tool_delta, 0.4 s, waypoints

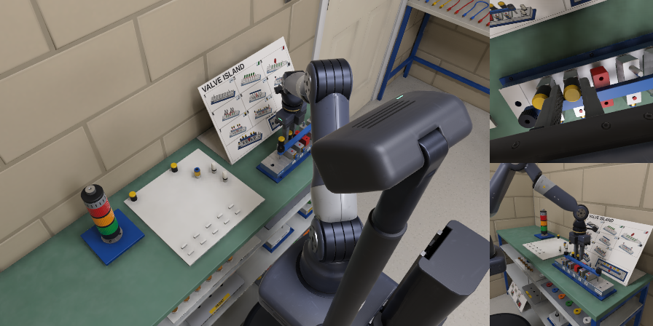R 155 1012 998, 0 100 0, 69 0 72, 27. Base. Camera 1904, 0 76 65, 100 0 0

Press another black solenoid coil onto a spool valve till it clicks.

R499500490 B500500500
